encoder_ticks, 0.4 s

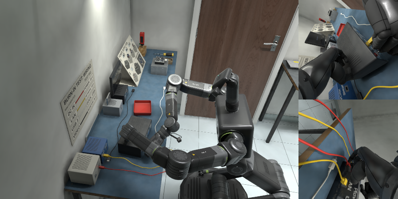R joints 111 5 -105 105 37 -53 26, 513 151 36, 70 -6 -71, 9 100 0, 2, tips 18 35 106, 19 57 108, 7 46 63, -10 43 55, -22 42 51. L joints 120 37 -110 77 135 -52 -77, 627 127 83, 34 -4 -94, 10 99 -1, 8, tips 18 -30 106, 18 -64 108, 7 -44 74, -10 -40 66, -21 -39 60. Torso joints 153. Base. Camera 378 1018 1112, 11 -78 -62, -99 -15 2
3316,2108,848,3239,2465,1448,2346,2,18,35,106,19,57,108,7,46,63,-10,43,55,-22,42,51,3409,2464,795,2925,3578,1460,1173,8,18,-30,106,18,-64,108,7,-44,74,-10,-40,66,-21,-39,60,153,0,0,2048

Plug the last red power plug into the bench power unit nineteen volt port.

3316,2113,846,3226,2470,1462,2334,1,20,56,92,23,38,94,7,45,62,-10,43,56,-21,42,51,3404,2463,791,2924,3575,1462,1169,12,18,-28,107,17,-66,110,7,-44,75,-10,-40,67,-21,-39,59,153,0,0,2048
